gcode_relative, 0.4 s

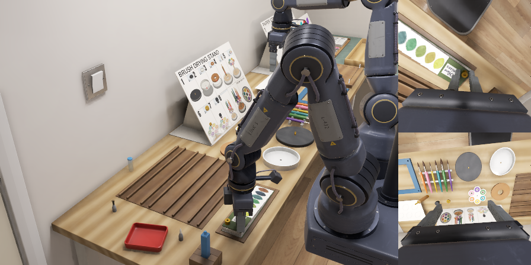R 441 -335 270, 0 0 -100, 0 100 0, 110. L 301 271 36, 0 0 -100, -52 85 0, 21. Camera -48 1055 790, 45 -75 -48, -86 -51 -2

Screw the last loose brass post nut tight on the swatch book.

T2 G91 G1 X0.3 Y0.6 Z0.1 A0.1 B0.1 C13.1 S8.3
